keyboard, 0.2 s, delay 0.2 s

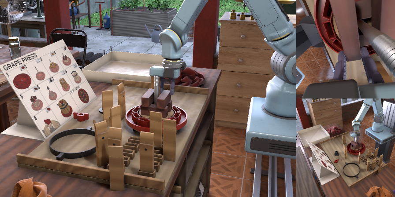R 81 478 1252, -4 99 -12, -95 0 30, 27. Base. Camera 621, 0 37 93, 100 0 0

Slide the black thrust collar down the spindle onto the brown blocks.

> r1 z15
